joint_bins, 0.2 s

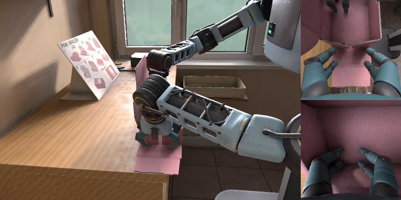R joints 56 16 -75 81 53 -87 -28, 485 -33 759, 8 0 -100, 1 100 0, 36, tips 19 -26 131, 19 26 131, -19 26 131, -19 -26 131. L joints 26 42 -34 99 74 -83 30, 454 158 792, -1 -50 -87, -100 3 0, 70, tips 18 43 131, 19 -43 131, -19 -43 131, -19 42 131. Torso joints 655. Base. Camera 397 731 1181, 13 -90 -41, -99 -12 -3

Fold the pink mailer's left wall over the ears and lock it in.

128 128 128 128 128 128 128 96 128 128 128 128 128 128 128 128 128 128 128 128 107 147 144 142 147 145 76 107 128 120 128 128 135 128 128 136 128 128 120 128 128 128 128 128
